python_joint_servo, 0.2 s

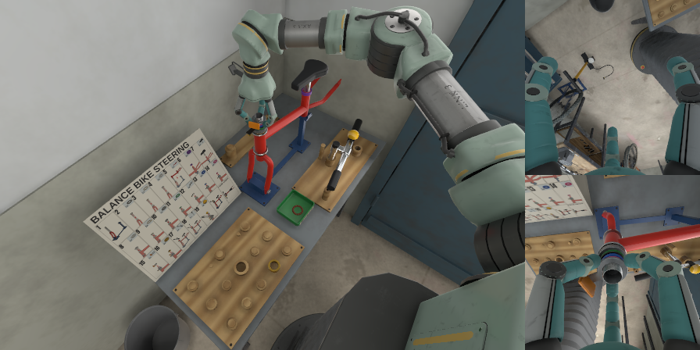R joints 103 46 -113 66 -106 97 -62, 589 -403 359, 1 0 -100, -64 -77 -1, 37, tips 0 -26 146, 23 12 146, -24 13 146. L joints 136 58 -106 101 -114 138 -98, 408 349 594, 0 0 -100, 0 -100 0, 142, tips 0 82 147, 71 -41 147, -71 -41 147. Torso joints 478. Base. Camera 246 47 897, 34 -45 -82, -82 -57 -3
right.servo_j([1.794, 0.798, -1.968, 1.151, -1.846, 1.693, -1.082])
right.gripper.move(0.037)
right.move_thumb(0.000, -0.026, 0.146)
right.move_index(0.023, 0.012, 0.146)
right.move_middle(-0.024, 0.013, 0.146)
left.servo_j([2.371, 1.015, -1.854, 1.769, -1.998, 2.407, -1.714])
left.gripper.move(0.142)
left.move_thumb(0.000, 0.082, 0.147)
left.move_index(0.071, -0.041, 0.147)
left.move_middle(-0.071, -0.041, 0.147)
torso.move(0.478)
base.move(0.000, 0.000, 0.000)

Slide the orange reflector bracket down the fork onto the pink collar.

right.servo_j([1.792, 0.798, -1.969, 1.152, -1.846, 1.692, -1.080])
right.gripper.move(0.042)
right.move_thumb(0.000, -0.029, 0.146)
right.move_index(0.026, 0.014, 0.146)
right.move_middle(-0.027, 0.015, 0.146)
